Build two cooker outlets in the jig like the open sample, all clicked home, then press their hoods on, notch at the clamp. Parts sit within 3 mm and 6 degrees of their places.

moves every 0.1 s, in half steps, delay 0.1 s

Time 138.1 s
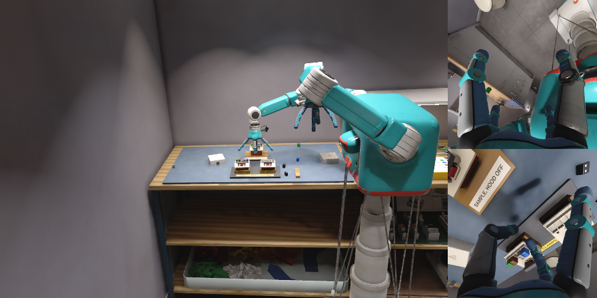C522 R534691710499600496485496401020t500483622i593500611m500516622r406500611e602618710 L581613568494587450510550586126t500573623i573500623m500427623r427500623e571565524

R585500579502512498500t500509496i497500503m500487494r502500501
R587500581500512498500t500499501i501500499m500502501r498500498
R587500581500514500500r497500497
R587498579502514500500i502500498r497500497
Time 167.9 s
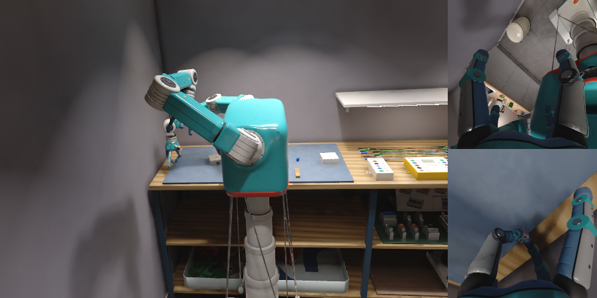C522 R414703721500600500403500525004t500493621i591500613m500510622r411500615e482625727 L455613582494587450510550586126t500573623i573500623m500427623r427500623e446565537

R559474480500588500500i494500504r506500503
R554482482500588500500i494500504m500457446r506500503
R554486484500590500500i495500503r506500503
R552488483500590500500i495500503r506500503
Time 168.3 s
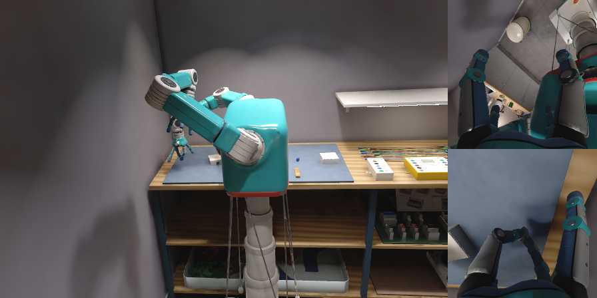C522 R426697716500600500438500578004t500492621i585500617m500510622r418500619e492618732 L455613582494587450510550586126t500573623i573500623m500427623r427500623e446565537

R550488483500590500500
R548488484498590498500
R548488484498588498500e525476507
R548490484500588498500
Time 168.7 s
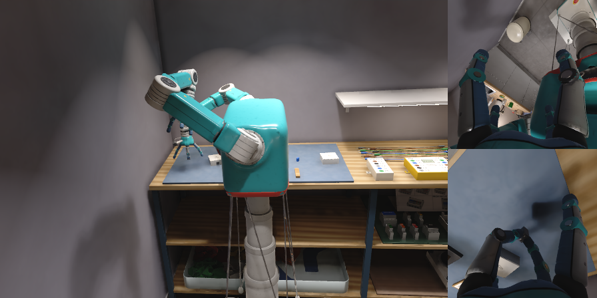C522 R437695712500600500500500600004t500492621i581500620m500510622r424500621e500614735 L455613582494587450510550586126t500573623i573500623m500427623r427500623e446565537

R548488482500590500500
R550488483500590500500
R552488483500588500500
R554488484500588500500
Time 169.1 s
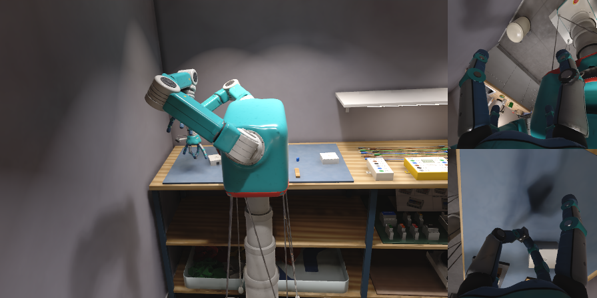C522 R447693709500600500561500579004t500492621i580500620m500510622r424500622e507609737 L455613582494587450510550586126t500573623i573500623m500427623r427500623e446565537

R556488482500590498500
R561486479500588498500
R565486477500584500500
R559488480500566500500
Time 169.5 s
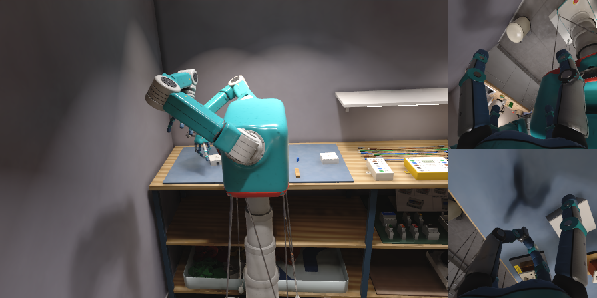C522 R459691704500600500597500525004t500492621i580500620m500510622r424500622e515605737 L455613582494587450510550586126t500573623i573500623m500427623r427500623e446565537

R544490484500546500500
R524494490500524498500
hold
hold
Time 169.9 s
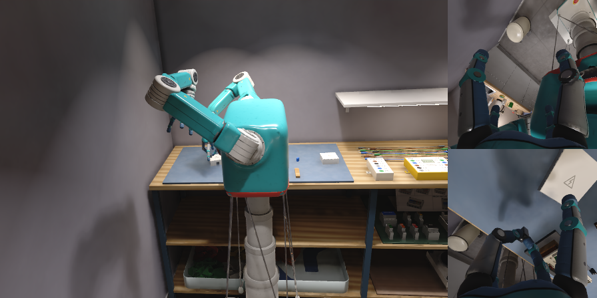C522 R469689701500600500599500489004t500492621i580500620m500510622r424500622e521601737 L456613582494587450510550586126t500573623i573500623m500427623r427500623e446565537

hold
hold
R502496500
R502496500500500502500 B497500500
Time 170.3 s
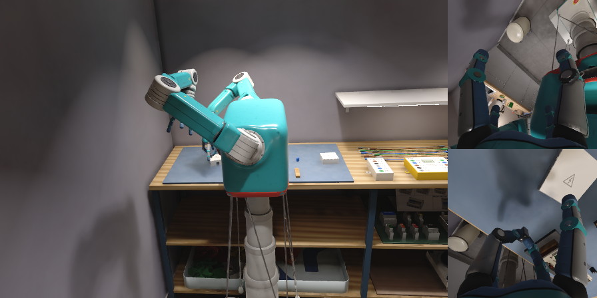C522 R469689701501600500599499489004t500492621i580500620m500510622r424500622e521601737 L455613582494587450510550586126t500573623i573500623m500427623r427500623e446565537

B490500500
Rt500531470i499500500m500457445 B480500500
B469500499
B458501496
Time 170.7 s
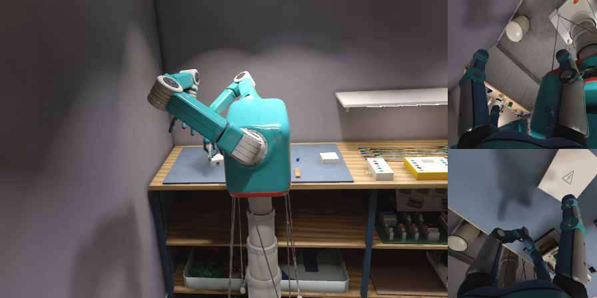C522 R472689700500600500599500490004t500492621i580500620m500510622r424500622e524600737 L459613581495587450509550586126t500573623i573500623m500427623r427500623e451565536

Ri497500501 B450501495
B444502495
R500498500 B438502495
B435502496
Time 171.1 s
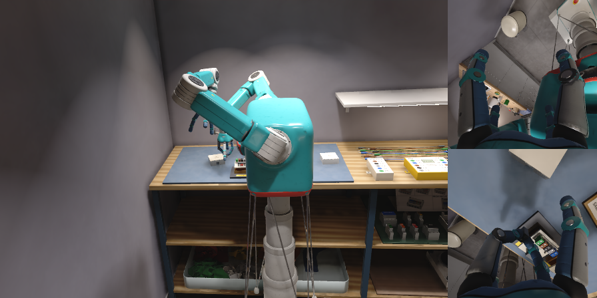C522 R493689698500600500599500490004t500492621i577500621m500510622r424500622e545600734 L481613579495587450509550586126t500573623i573500623m500427623r427500623e472565534

B434502497
B434502497
B437502498
B443502499
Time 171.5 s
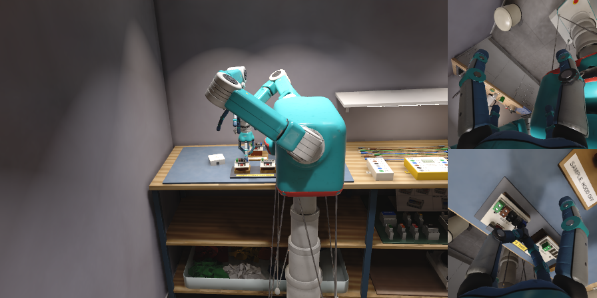C522 R522689695500600500599500489004t500492621i576500621m500510622r424500622e574600732 L509613576495587450510550586126t500573623i573500623m500427623r427500623e500565532

B449502500
B457501501
B466501502
B477501502
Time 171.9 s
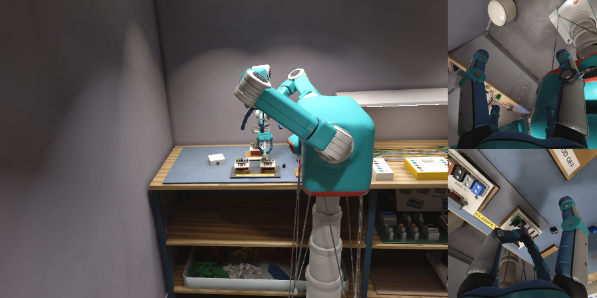C522 R545689693500600500599500489004t500492621i576500621m500510622r424500622e597600729 L532613574494587450510550586126t500573623i573500623m500427623r427500623e522565529

B489501502
hold
hold
hold
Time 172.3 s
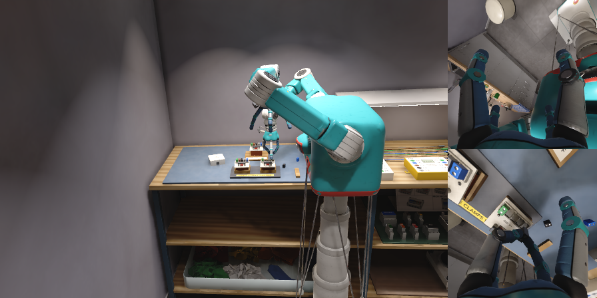C522 R551689693500600500599500489004t500492621i576500621m500510622r424500622e603600728 L538613573494587450510550586126t500573623i573500623m500427623r427500623e528565529

hold
hold
hold
Rt500531471i499500501m500457444
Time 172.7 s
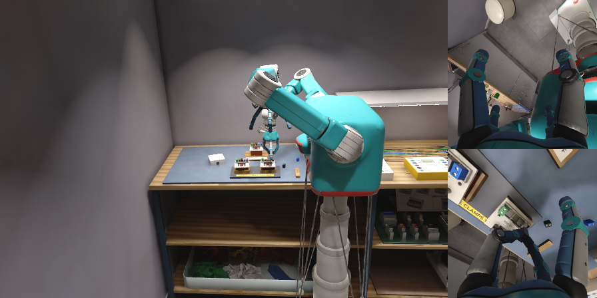C522 R551689692500600500599500489004t500492621i576500621m500510622r424500622e603600728 L538613573494587450510550586126t500573623i573500623m500427623r427500623e528565529

hold
hold
B500500500
hold
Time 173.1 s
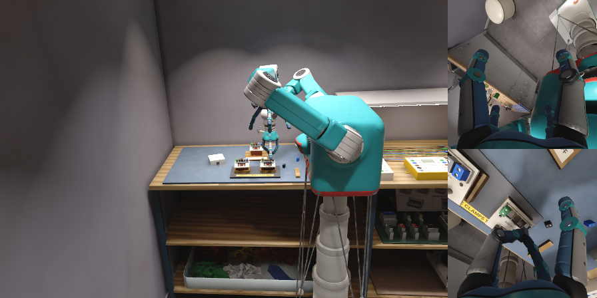C522 R551689692500600500599500489004t500492621i576500622m500510622r424500622e602600728 L537613573494587450510550586126t500573623i573500623m500427623r427500623e528565529

hold
hold
hold
R500500500
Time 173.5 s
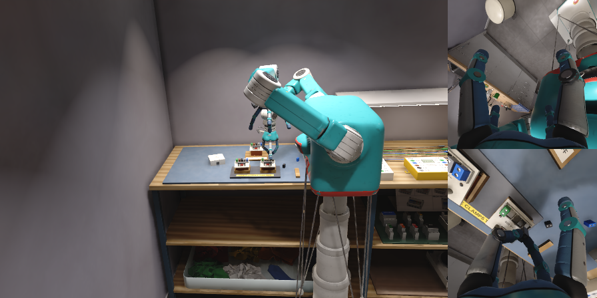C522 R550689692500600500599500489004t500492621i576500622m500510622r424500622e602600728 L537613573494587450510550586126t500573623i573500623m500427623r427500623e528565529

R496508499499500494500
R494518497500500490500
R494524497499500492500
R498524500
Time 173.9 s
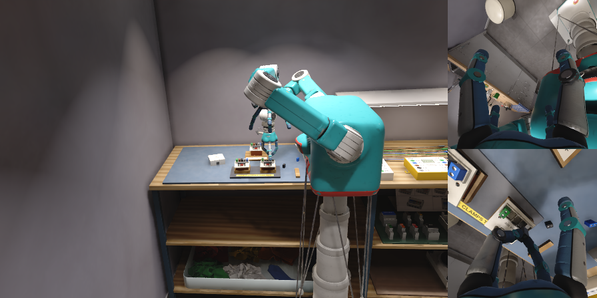C522 R550691692504600500599496489004t500492621i576500622m500510622r424500622e600603729 L537613573494587450510550586126t500573623i573500623m500427623r427500623e528565529

R502520500
R502516498
R502514498
R502510500
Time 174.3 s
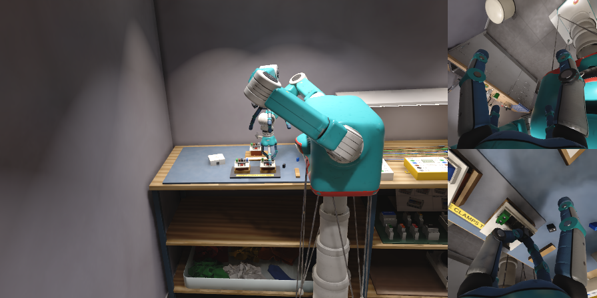C522 R549696692505600499599495489004t500492621i576500622m500510622r424500622e597607729 L537613573494587450510550586126t500573623i573500623m500427623r427500623e528565529

R502506500
hold
hold
hold
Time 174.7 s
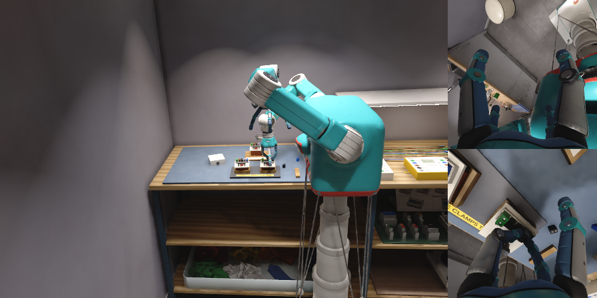C522 R549698692505600500599495489004t500492621i576500622m500510622r424500622e597607729 L538613573494587450510550586126t500573623i573500623m500427623r427500623e528565529

R502510502
R504518503t500530472m500457443
R506524503
R506528503t500532469m500457448
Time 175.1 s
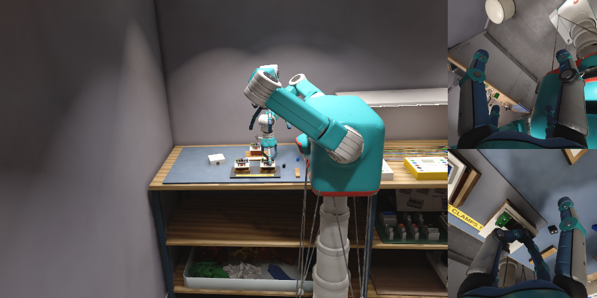C522 R549698692505600500599495489004t500493621i576500622m500510622r424500622e597608729 L538613573494587450510550586126t500573623i573500623m500427623r427500623e528565529

hold
hold
R504512501
R502500500
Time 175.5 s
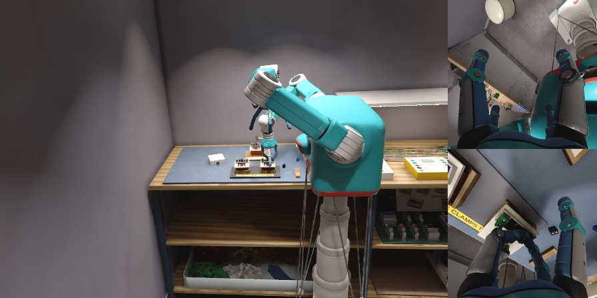C522 R549699692504600500599496489004t500493620i576500622m500511621r424500622e597608729 L538613573494587450510550586126t500573623i573500623m500427623r427500623e528565529

R502496500
R502492500
hold
hold
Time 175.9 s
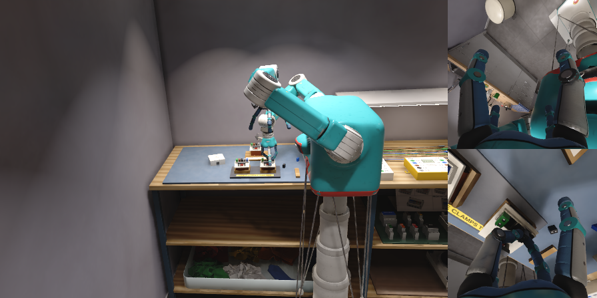C522 R549698692505600499599495489004t500493621i576500622m500510622r424500622e597608729 L537613573494587450510550586126t500573623i573500623m500427623r427500623e528565529

hold
R500498500t500519487m500471479
R502502500t500500499m500499500
Rt500499500m500501500
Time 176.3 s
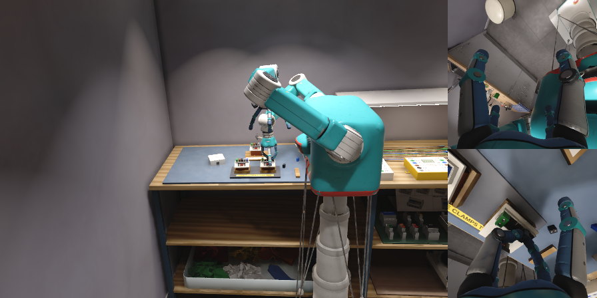C522 R549697692505600500599495489005t500493621i576500622m500510622r424500622e597607729 L537613573494587450510550586126t500573623i573500623m500427623r427500623e528565529

Rt500498500m500502500
Rt500498499m500502499
hold
hold
